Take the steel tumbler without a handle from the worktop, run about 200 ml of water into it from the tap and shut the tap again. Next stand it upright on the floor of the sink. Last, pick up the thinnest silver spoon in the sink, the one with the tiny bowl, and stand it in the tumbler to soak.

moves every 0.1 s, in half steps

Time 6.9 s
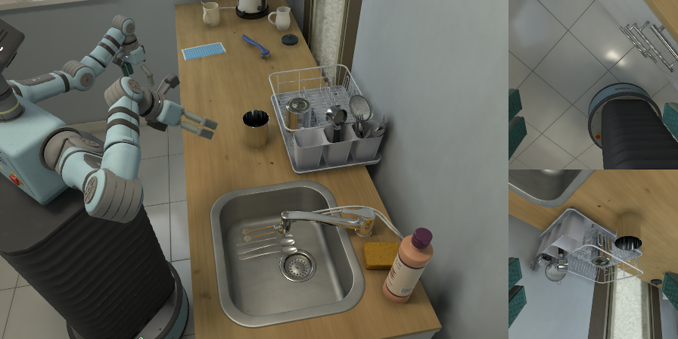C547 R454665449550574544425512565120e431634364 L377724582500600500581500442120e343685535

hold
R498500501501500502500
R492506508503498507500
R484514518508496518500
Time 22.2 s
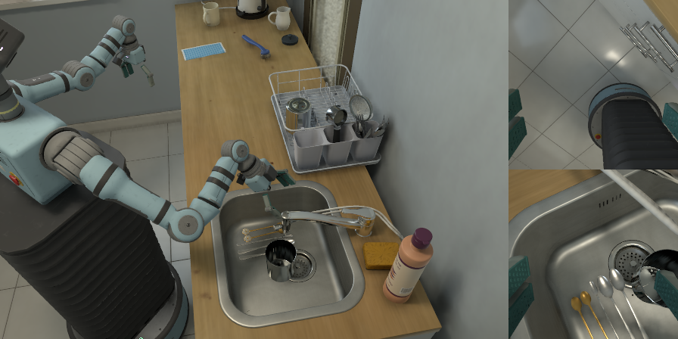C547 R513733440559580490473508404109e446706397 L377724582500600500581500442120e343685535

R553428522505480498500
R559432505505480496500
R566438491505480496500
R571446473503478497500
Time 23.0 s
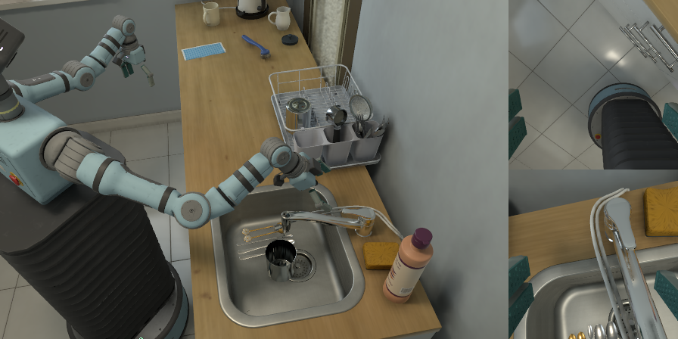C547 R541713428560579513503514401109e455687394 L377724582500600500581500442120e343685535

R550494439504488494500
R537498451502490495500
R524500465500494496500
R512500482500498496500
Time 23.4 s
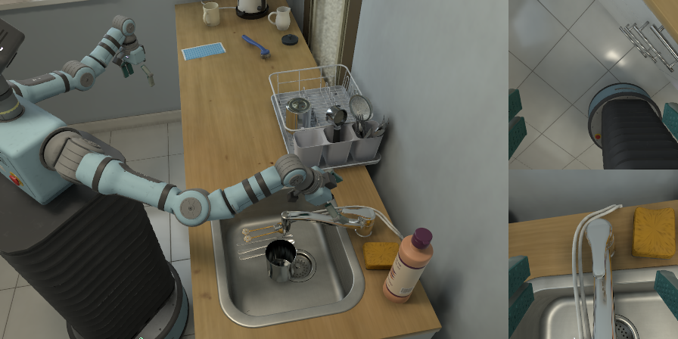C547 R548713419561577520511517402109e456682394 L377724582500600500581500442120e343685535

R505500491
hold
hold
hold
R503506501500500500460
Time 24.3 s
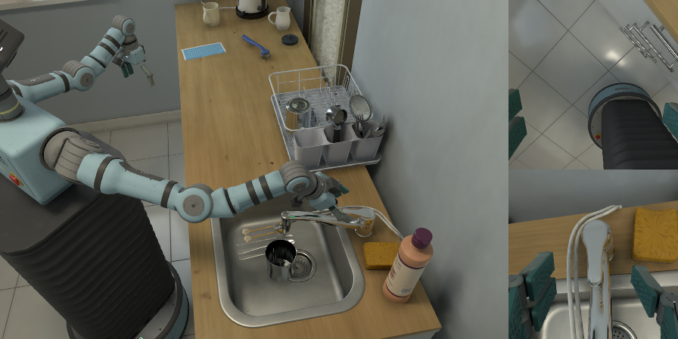C547 R552719419561576520511517402062e457684399 L377724582500600500581500442120e343685535

R520540506
R513528505
R509518505
R505508502
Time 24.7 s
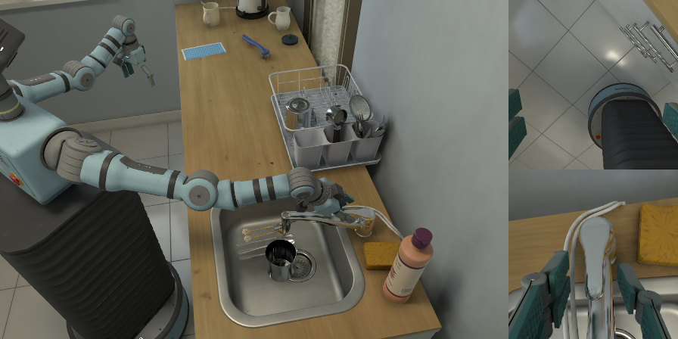C547 R555725421561576520511517402045e459682407 L377724582500600500581500442120e343685535

hold
hold
hold
R498500501500500500460
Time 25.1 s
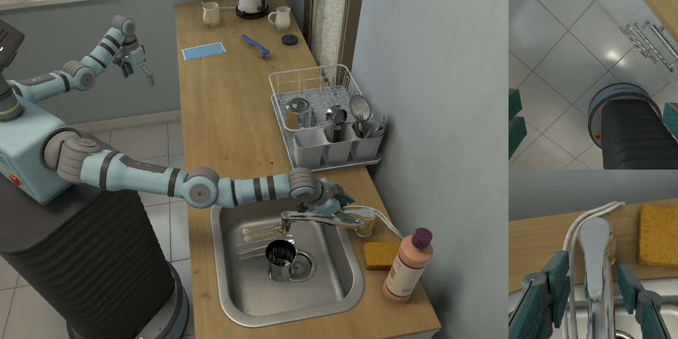C547 R555726421561576520511517402045e460682408 L377724582500600500581500442120e343685535

R498500501500500500460
R499500498500500500460
R499498498500500500467
R499498503
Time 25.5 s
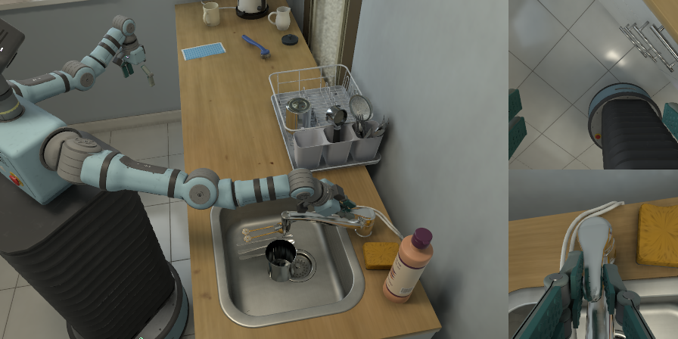C547 R555726420561576520511517402018e460682407 L377724582500600500581500442120e343685535

hold
hold
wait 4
R501494502499500498500
R503490503498500496500
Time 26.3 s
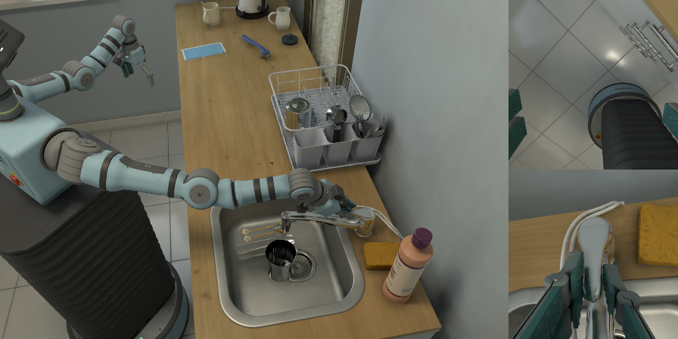C547 R555726420561576520511517402018e460682407 L377724582500600500581500442120e343685535

R508486503499500494500
R511482504500498491500
R511484504500498491500
R509486505499498494500
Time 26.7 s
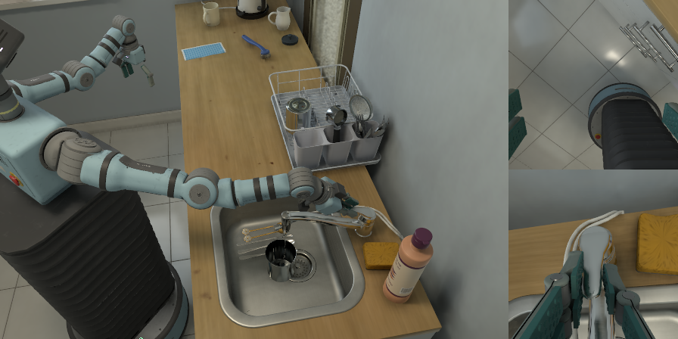C547 R557723421565574520511517402018e460682407 L377724582500600500581500442120e343685535

hold
hold
hold
hold
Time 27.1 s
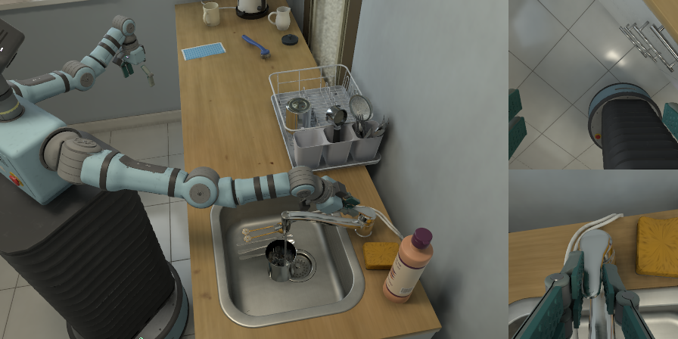C547 R557723421565574520510517402017e460681408 L377724582500600500581500442120e343685535

hold
hold
hold
hold
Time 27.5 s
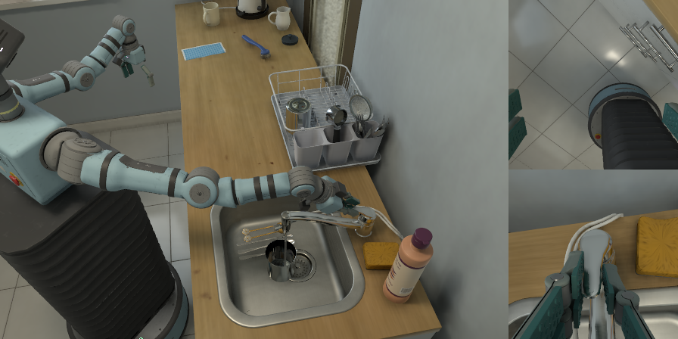C547 R557723421565574520510517402017e460681408 L377724582500600500581500442120e343685535

hold
hold
hold
hold
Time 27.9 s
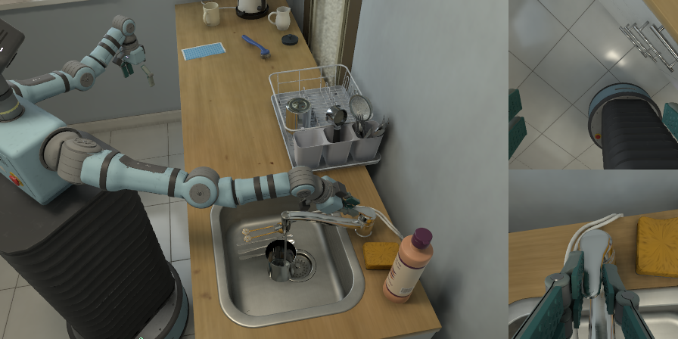C547 R557723421565574519510517402017e460681408 L377724582500600500581500442120e343685535

hold
hold
hold
hold
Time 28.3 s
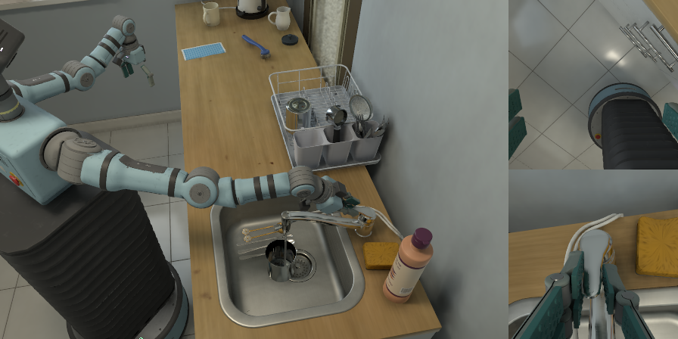C547 R557723421565574519510517402017e460681408 L377724582500600500581500442120e343685535

hold
hold
hold
hold
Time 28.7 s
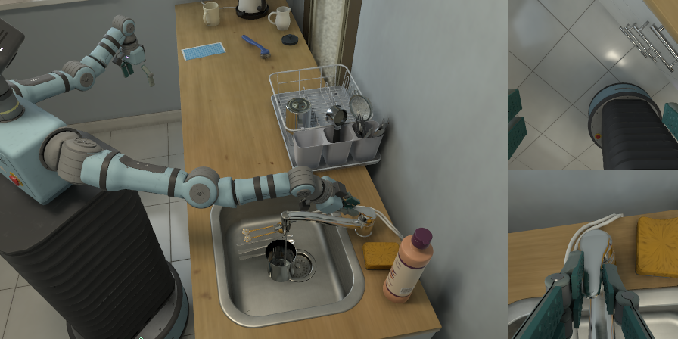C547 R557723421565574519510517402017e460681408 L377724582500600500581500442120e343685535

hold
hold
hold
hold
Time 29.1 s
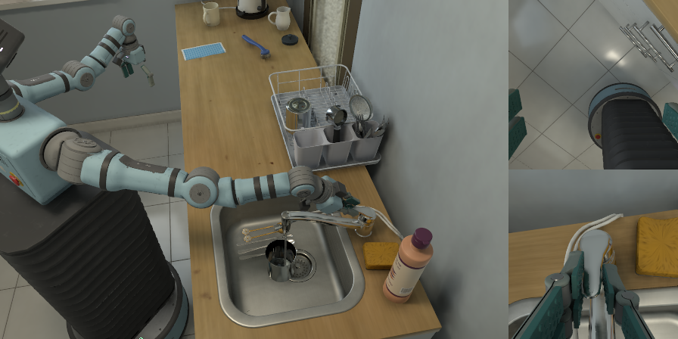C547 R557723421565574519510517402017e460681408 L377724582500600500581500442120e343685535

hold
hold
hold
hold
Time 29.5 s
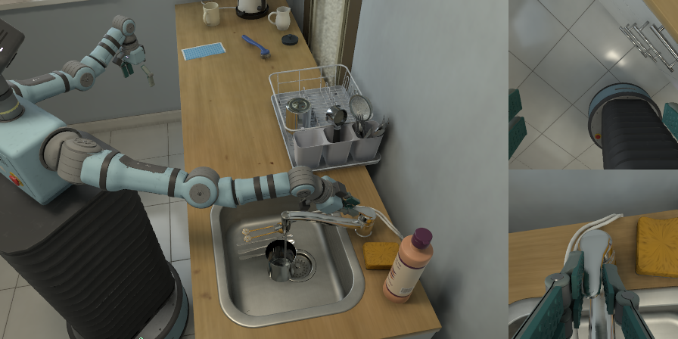C547 R557723421565574519510517402017e460681408 L377724582500600500581500442120e343685535

hold
hold
hold
hold
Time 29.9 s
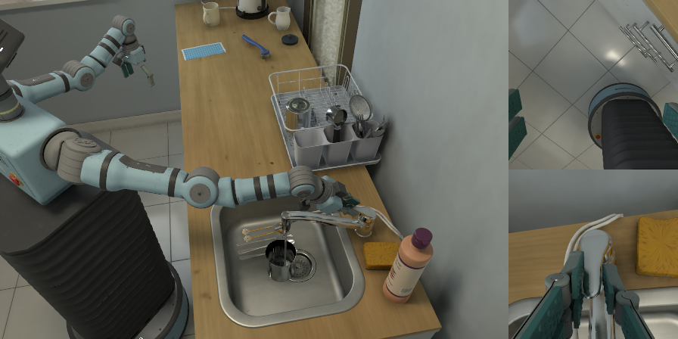C547 R557723421565574519510517402017e460681408 L377724582500600500581500442120e343685535

hold
hold
hold
hold
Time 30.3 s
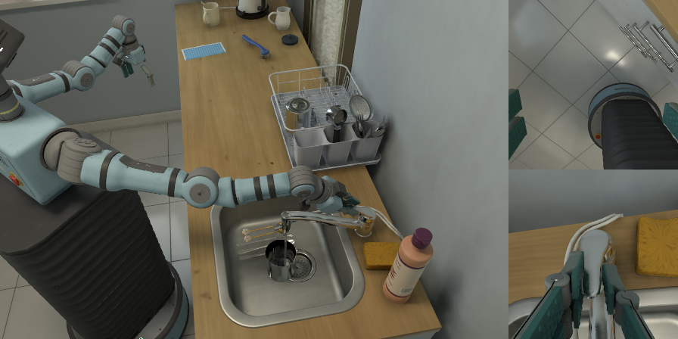C547 R557723421565574519510517402017e460681408 L377724582500600500581500442120e343685535

hold
hold
hold
hold
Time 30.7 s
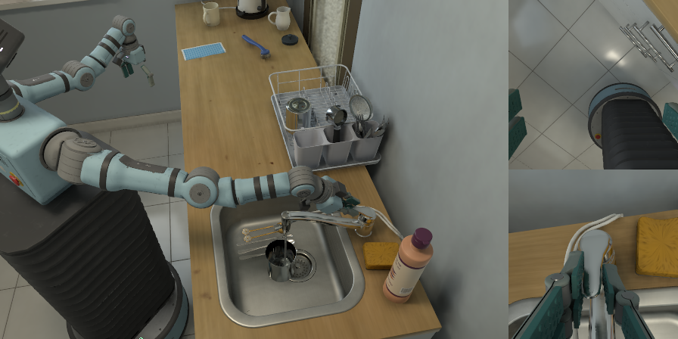C547 R557723421565574519510517402017e460681408 L377724582500600500581500442120e343685535

hold
hold
R499498503
R497502503500498500500
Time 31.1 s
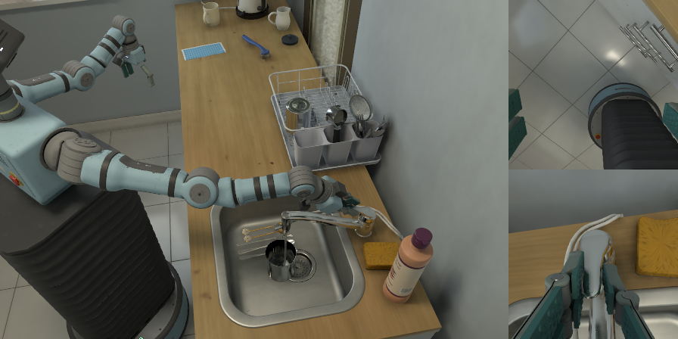C547 R557723421565573519510517402017e460682408 L377724582500600500581500442120e343685535

R493508503499496503500
R487514501498496505500
R485520500499496507500
R486520502500496509500
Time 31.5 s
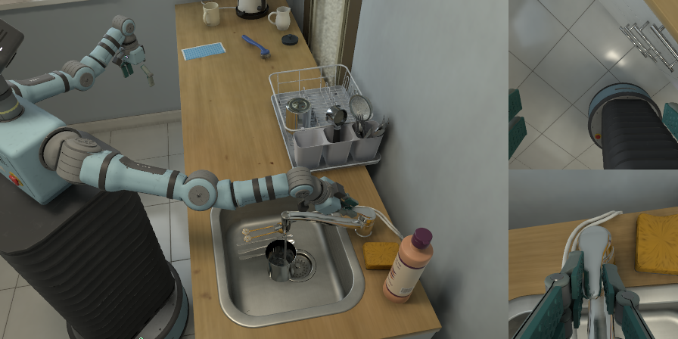C547 R556724420565574519511516402017e459683406 L376724582500600500581500442120e343685535

R487518501
R490516502
R492512501501498506500
hold
